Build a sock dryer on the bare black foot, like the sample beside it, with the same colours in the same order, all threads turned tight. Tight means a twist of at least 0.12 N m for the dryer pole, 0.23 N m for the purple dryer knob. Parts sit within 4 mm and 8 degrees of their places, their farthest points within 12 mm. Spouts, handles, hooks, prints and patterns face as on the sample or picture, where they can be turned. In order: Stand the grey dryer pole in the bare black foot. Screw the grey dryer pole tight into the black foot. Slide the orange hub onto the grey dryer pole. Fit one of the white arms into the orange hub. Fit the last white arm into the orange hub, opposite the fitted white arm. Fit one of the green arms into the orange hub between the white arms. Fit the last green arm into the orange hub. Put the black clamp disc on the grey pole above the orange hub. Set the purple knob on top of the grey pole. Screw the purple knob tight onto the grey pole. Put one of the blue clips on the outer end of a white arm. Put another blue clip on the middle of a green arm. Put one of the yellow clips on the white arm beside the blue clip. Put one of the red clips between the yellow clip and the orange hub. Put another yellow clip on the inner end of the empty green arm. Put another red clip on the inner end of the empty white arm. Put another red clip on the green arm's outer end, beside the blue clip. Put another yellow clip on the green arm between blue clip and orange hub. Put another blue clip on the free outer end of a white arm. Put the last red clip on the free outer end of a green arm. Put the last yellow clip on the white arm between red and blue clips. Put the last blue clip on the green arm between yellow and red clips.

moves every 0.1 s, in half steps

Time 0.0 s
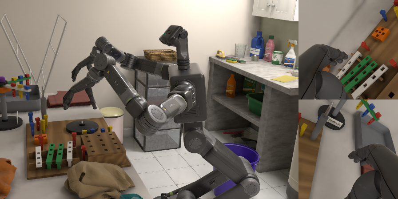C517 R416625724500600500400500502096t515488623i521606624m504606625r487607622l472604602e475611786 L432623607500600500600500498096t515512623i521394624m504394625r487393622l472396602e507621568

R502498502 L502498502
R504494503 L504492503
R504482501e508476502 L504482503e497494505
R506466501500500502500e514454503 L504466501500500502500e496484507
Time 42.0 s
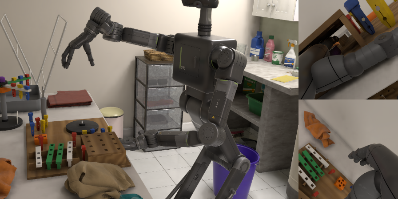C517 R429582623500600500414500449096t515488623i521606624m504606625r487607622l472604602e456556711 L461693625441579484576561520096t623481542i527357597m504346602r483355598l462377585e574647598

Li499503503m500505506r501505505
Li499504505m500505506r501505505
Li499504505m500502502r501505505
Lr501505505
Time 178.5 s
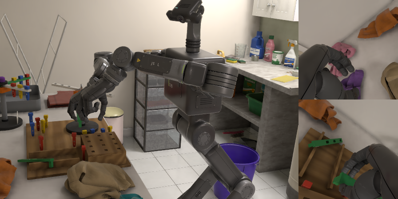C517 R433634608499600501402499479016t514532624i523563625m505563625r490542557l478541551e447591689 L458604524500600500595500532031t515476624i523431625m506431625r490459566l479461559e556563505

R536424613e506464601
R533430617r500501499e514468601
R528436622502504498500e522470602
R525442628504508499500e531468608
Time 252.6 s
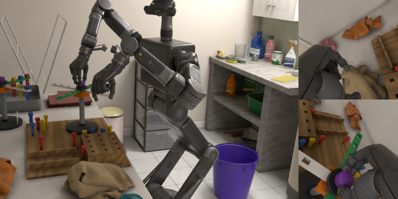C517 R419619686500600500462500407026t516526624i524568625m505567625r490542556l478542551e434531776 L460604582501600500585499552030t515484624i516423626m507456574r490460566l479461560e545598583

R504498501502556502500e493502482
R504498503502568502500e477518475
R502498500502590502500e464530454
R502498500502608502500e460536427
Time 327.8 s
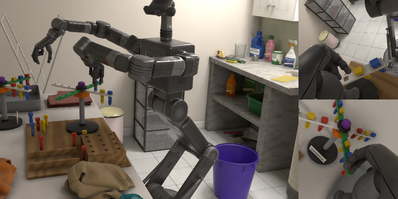C517 R356605738500600500415500448044t515518624i524576626m506576625r490540566l478539560e430566808 L441615663500600502468502405017t515476624i515430625m506457574r490459566l479461560e496579603

L438540404502470498500
L443554397504464501500
L452570405504464503500
L456584414500468502500e505540497
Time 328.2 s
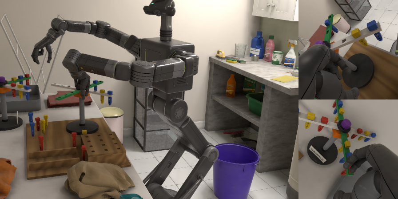C517 R356604737500600500415500448044t515518624i524576626m506576625r490540566l478539560e430565808 L429625643500600505491505401017t515476624i515430625m506457574r490459566l479461560e497586601

L461596429494476501500e490534508
L463600439490480500500
L471590453492486500500
L483570472494492501500
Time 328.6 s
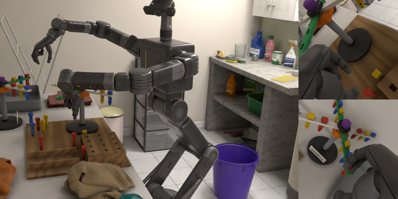C517 R356604738500600500415500448044t515518624i524576626m506576625r490540566l478539560e430566808 L421645630500600501506501400017t515476624i515430625m506457574r490459566l479461560e495593604

L495544487
L501518496
hold
L504498501500500500500
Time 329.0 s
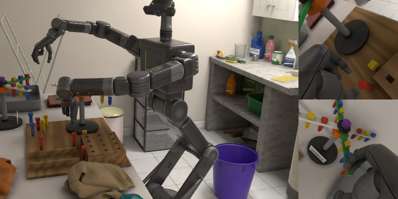C517 R356604738500600500415500448044t515518624i524576626m506576625r490540566l478539560e430566808 L420651629500600500507500400017t515476624i515430625m506457574r490459566l479461560e494596605

hold
L502500500
L502514500500498500500
L504532501500496500500
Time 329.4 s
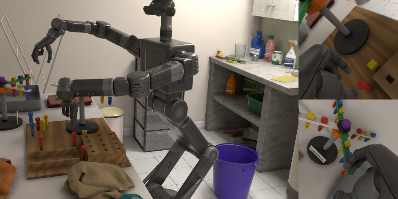C517 R356604738500600500415500448044t515518624i524576626m506576625r490540566l478539560e430566808 L420653629501600500508500400017t515476624i515430625m506457574r490459566l479461560e494597605

L504546501
L502550500502498502500e499520506
L502546500e496518507
L502536498
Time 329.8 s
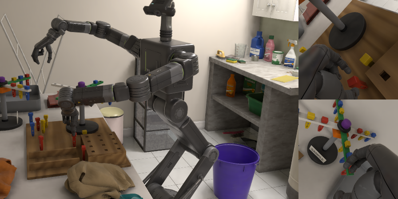C517 R356604738500600500415500448044t515518624i524576626m506576625r490540566l478539560e430566808 L420662629500600500509500400017t515476624i515430625m506457574r490459566l479461560e494601606

L502518500
hold
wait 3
Lt500497500i499503500
Lt500495500i499505500
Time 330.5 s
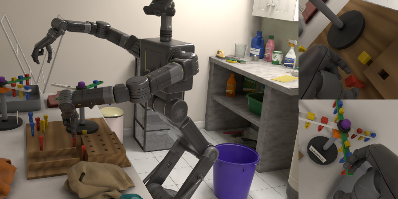C517 R356604738500600500415500448044t515518624i524576626m506576625r490540566l478539560e430566808 L420665629500600500509500400016t515475624i515431625m506457574r490459566l479461560e494603607

Lt500495500i500505500
Lt500495500i501506500
Lt500496500i501506500
Lt500496500i500506500
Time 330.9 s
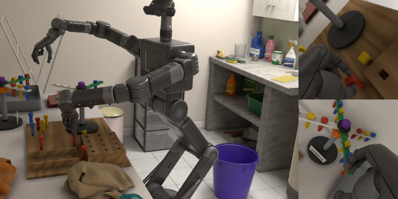C517 R356604738500600500415500448044t515518624i524576626m506576625r490540566l478539560e430566808 L420665629500600500509500400008t515469624i516437626m506457574r490459566l479461560e494603607

Lt500496500i500506500
Lt500496499i500504499
Lt501490497i502510496m500500497r500500498l500499498
Lt502484494i503516493r500500497l501500497
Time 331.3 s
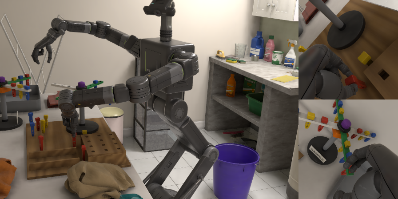C517 R356604738500600500415500448044t515518624i524576626m506576625r490540566l478539560e430566808 L420665629500600500509500400004t515468625i516441626m506457574r490459566l478461559e494602607

L504494499t502483494m500500497r500500497l501500497
L504472501t502482494i503517494m500500497r500500497l501499497
L504444503m500500497r500500497l501500497
L509416518500506500500m500500497r500500497l500500498
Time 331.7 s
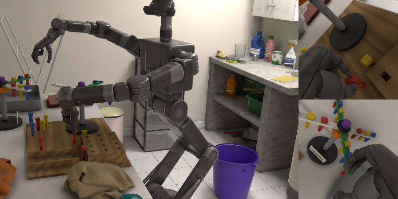C517 R356604738500600500415500448044t515518624i524576626m506576625r490540566l478539560e430566808 L420660629500600500509500400003t515467624i517441626m506456569r490459561l479460555e494600606

L517396538500512500500m500500497r500500497l500500498
L525388560500520500500e500444492
L532388576500526500500m500500497r500499497l500499498e494442499
L535396589500530500500e491446506
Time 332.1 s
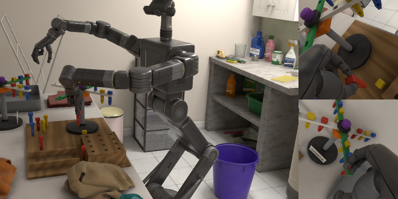C517 R356604738500600500415500448044t515518624i524576626m506576625r490540566l478539560e430565808 L424638640499600500497500400003t515467624i517441626m506456566r490459558l479460553e495590603

L537402597500532500500m500500497l500499498
L539406600500534500500m500499498r499499499l500499499
L541404602500534500500
L538408593500532498500e472452537
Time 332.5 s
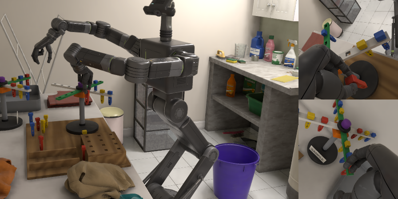C517 R356604738500600500415500448044t515518624i524576626m506576625r490540566l478539560e430566808 L430621658499600500476499403004t515467624i517441626m506456563r490458557l478459551e491581607

Re500498500 L534410584500530498500e469450543
L528426565500522500500e474460536
L521454547500516500500e482474529
L513492525
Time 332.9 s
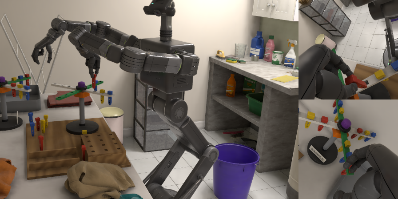C517 R356604738500600500415500448044t515518624i524576626m506576625r490540566l478539560e430566808 L436605674499600499459499409004t515467624i517441626m506455563r490458556l478459551e486572614

L506520511502504500500
L504522503
hold
L504500499
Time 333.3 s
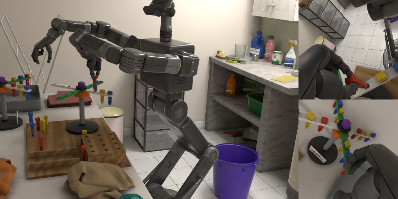C517 R356604737500600500415500448044t515518624i524576626m506576625r490540566l478539560e430566807 L437607676499600500456499410004t515467624i517441626m506455563r490458556l478459551e486574614

hold
hold
L502500498502494500500
L502502498504490501500
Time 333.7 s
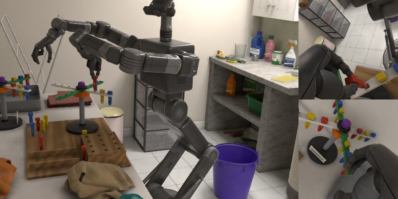C517 R356604738500600500415500448044t515518624i524576626m506576625r490540566l478539560e430566808 L437608676499600500457500410004t515467624i517441626m506455563r490458556l478459551e486574614

L502506498504492501500
L502510498502496500500
L504516501t503483494r500499499
L504522501
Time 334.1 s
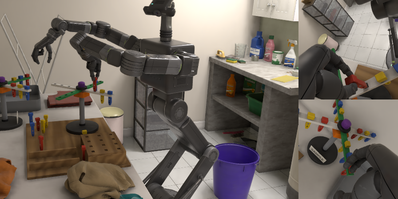C517 R356604737500600500415500448044t515518624i524576626m506576625r490540566l478539560e430566808 L437610676499600502461501408004t515467624i517441626m506455563r490458556l478459551e487576613

L504530501
L502538498
L502550498e500524498
L502558498e498526500
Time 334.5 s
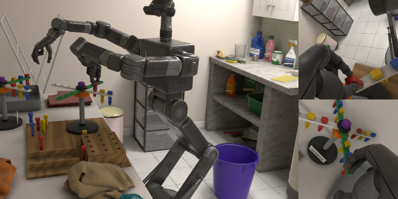C517 R356604738500600500415500448044t515518624i524576626m506576625r490540566l478539560e430565808 L437618677499600502461501408004t516466624i517441626m506455563r490457556l478459551e487581612

L504540499
hold
L502498498
hold
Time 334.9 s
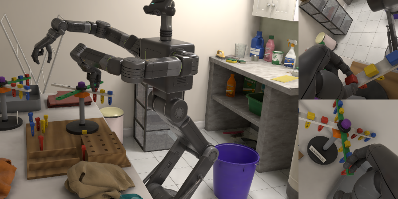C517 R356604738500600500415500448044t515518624i524576626m506576625r490540566l478539560e430565808 L437624676499600502461501408004t516466624i517441626m506455563r490457556l478459551e488583611

hold
Lt502491498i501509497
Lt500501500i500501500
Li500499500
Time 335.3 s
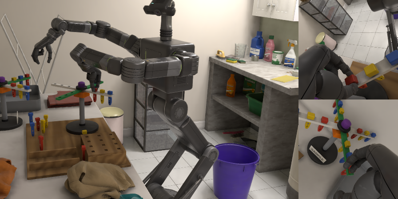C517 R356604738500600500415500448044t515518624i524576626m506576625r490540566l478539560e430565808 L437624676499600502461501408006t516468624i517440626m506455563r490457556l478459551e488583611

Lt500501500i500498500
Lt500501500i500498500
Lt500502500i500497500
Lt500508500i499492500m500500502r500500503l500501502
Lt500509500i499490500m500501507r500501504l501502505
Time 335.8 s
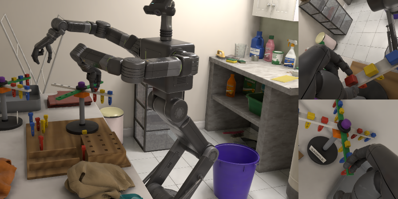C517 R356604738500600500415500448044t515518624i524576626m506576625r490540566l478539560e430565808 L437624676499600502461501408015t515474624i516433626m506455564r490458558l478459552e488583611

Lm500502508r500502507l500501504
Lm500501507
Lm500500504r500499503l500500502
Li499500499r500500502
Lm500499501r500500502l501500502
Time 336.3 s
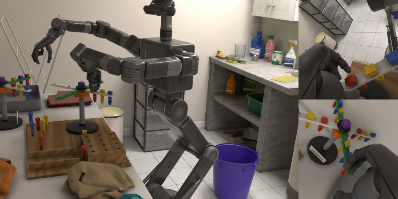C517 R356604738500600500415500448044t515518624i524576626m506576625r490540566l478539560e430565808 L437624676499600502461501408021t515478624i515428625m506457573r490459564l478460557e488583611

Lm500500501
L504484499r500501501l500500502
L504458499r500501501l500500501
L501444494502502500500
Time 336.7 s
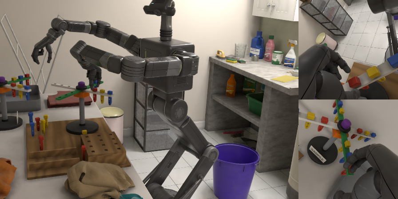C517 R356604738500600500415500448044t515518624i524576626m506576625r490540566l478539560e430565808 L437619676499600502461501408022t515478624i515428625m507457574r490460566l478460559e488582611

L501452484502508500500l501501501
L499480457506522499500
L495512424510538502500e496514501
L491534394513552505500e496524501
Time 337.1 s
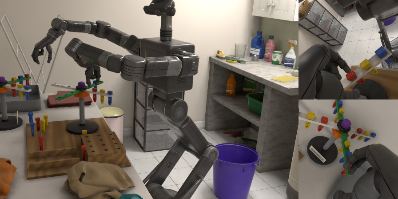C517 R356604738500600500415500448044t515518624i524576626m506576625r490540566l478539560e430565808 L436616668499600506448505415022t515478624i515428625m507457574r490460566l479461560e487581612

L490536378516562509500e497512504
L492546380516564513500e497506505
L493572393513558517500e499506504
L494602407509550518500e497524504
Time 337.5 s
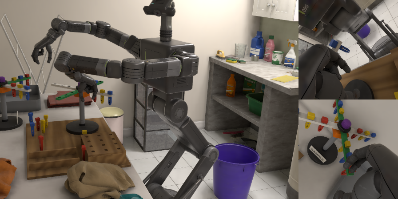C517 R356604738500600500415500448044t515518624i524576626m506576625r490540566l478539560e430566808 L433629643495598520415506448022t515478624i515428625m507457574r490460566l479461560e487584612

L496616420507542518500e495540505
L497610442505530513500e494546509
L498588469502518509500
L498554489499510504500
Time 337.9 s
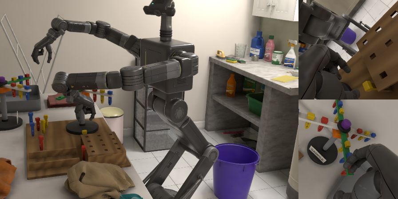C517 R356604737500600500415500448044t515518624i524576626m506576625r490540566l478539560e430566808 L432649633492596525407501464022t515478624i515428625m507457574r490460566l479461560e486592613

L500522498
hold
L502498498
hold
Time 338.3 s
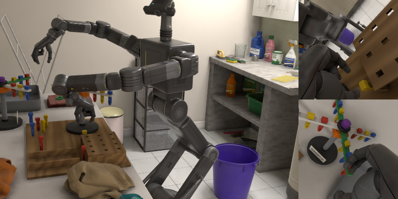C517 R356604738500600500415500448044t515518624i524576626m506576625r490540566l478539560e430566808 L432651633492597524406501465022t515478624i515428625m507457574r490460566l479461560e486593614

hold
hold
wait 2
L502498502
hold
